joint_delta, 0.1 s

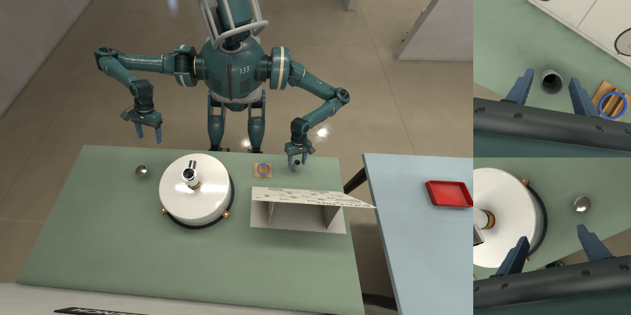R joints 143 72 -123 127 -90 85 66, 407 -318 1006, 40 -10 -91, -24 -97 0, 76. L joints 15 66 -21 132 -130 92 62, 389 328 813, 35 11 -93, 29 -96 0, 56. Torso joints 301. Base. Camera 881 102 1736, -48 -6 -87, -7 100 -3

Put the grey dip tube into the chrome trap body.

L505500501499505505498500 B500500500
